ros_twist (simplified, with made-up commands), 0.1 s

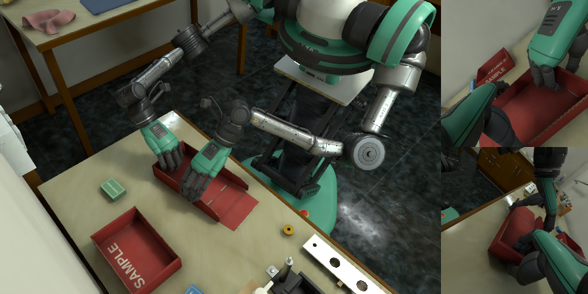R 554 -136 16, 0 4 -100, -3 100 4, 13, tips 15 36 122, 21 62 124, 4 66 124, -12 64 121, -28 64 109. L 549 -8 32, 2 0 -100, -100 6 -2, 96, tips 15 21 118, 21 -117 117, 4 -113 123, -13 -111 120, -28 -107 100. Base. Camera 931 392 794, -49 -44 -75, -68 74 1

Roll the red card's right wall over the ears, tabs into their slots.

right_twist: {linear: {x: 0.001, y: -0.008, z: 0.002}, angular: {x: 0.15, y: -0.02, z: 0.00}}
right_gripper: {position: 0.003}
right_thumb: {thumb_x: 0.002, thumb_y: 0.009, thumb_z: -0.004}
right_index: {index_x: 0.000, index_y: -0.011, index_z: -0.001}
right_middle: {middle_x: 0.000, middle_y: -0.017, middle_z: 0.000}
right_ring: {ring_x: 0.000, ring_y: 0.000, ring_z: 0.000}
right_little: {little_x: 0.000, little_y: 0.000, little_z: 0.000}
left_twist: {linear: {x: 0.000, y: 0.000, z: 0.000}, angular: {x: 0.00, y: 0.00, z: 0.00}}
left_gripper: {position: 0.096}
left_thumb: {thumb_x: 0.000, thumb_y: 0.000, thumb_z: 0.000}
left_index: {index_x: 0.000, index_y: 0.000, index_z: 0.000}
left_middle: {middle_x: 0.000, middle_y: 0.000, middle_z: 0.000}
left_ring: {ring_x: 0.000, ring_y: 0.000, ring_z: 0.000}
left_little: {little_x: 0.000, little_y: 0.000, little_z: 0.000}
cmd_vel: {linear: {x: 0.000, y: 0.000}, angular: {z: 0.00}}
